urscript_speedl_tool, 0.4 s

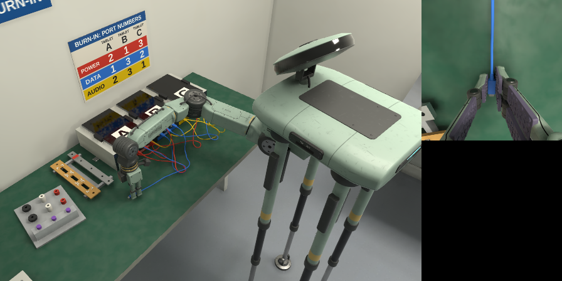R -293 1107 903, 0 100 0, 63 0 -77, 12. Base. Camera 1125, 1 67 74, 100 -1 0

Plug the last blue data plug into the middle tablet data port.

speedl(in_tool([0.000, 0.000, -0.075, 0.00, 0.00, 0.07]), a=5)
rq_move(254)
set_base([0.000, 0.000, 0.000])
